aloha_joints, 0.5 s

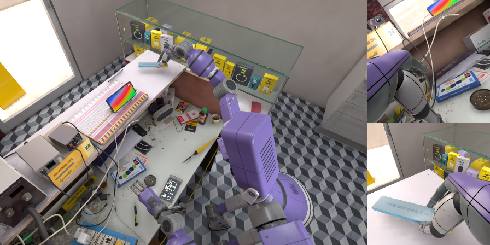R joints 87 106 -28 60 -106 71 -114, 339 -798 328, 57 -1 -82, -9 -99 -5, 15, tips 15 26 124, 15 68 125, 6 44 63, -10 43 56. L joints 102 27 -77 114 29 -38 47, 515 -145 127, 29 -50 -82, -47 67 -58, 96, tips 15 12 123, 22 -105 125, 4 -106 126, -13 -107 121. Torso joints 287. Camera 468 217 1087, -18 -59 -79, -97 22 5
[1.775, 0.474, -1.341, 1.995, 0.500, -0.661, 0.825, 1.00, 0.015, 0.012, 0.123, 0.022, -0.105, 0.125, 0.004, -0.106, 0.126, -0.013, -0.107, 0.121, 1.512, 1.845, -0.481, 1.043, -1.844, 1.236, -1.994, 0.16, 0.015, 0.026, 0.124, 0.015, 0.068, 0.125, 0.006, 0.044, 0.063, -0.010, 0.043, 0.056, 0.287]

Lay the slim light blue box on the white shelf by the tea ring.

[1.775, 0.474, -1.341, 1.994, 0.500, -0.660, 0.825, 1.00, 0.015, 0.013, 0.123, 0.022, -0.106, 0.124, 0.004, -0.106, 0.125, -0.013, -0.107, 0.121, 1.539, 1.826, -0.635, 1.024, -1.839, 1.110, -1.949, 0.00, 0.017, 0.049, 0.117, 0.018, 0.046, 0.118, 0.006, 0.044, 0.063, -0.010, 0.043, 0.056, 0.287]
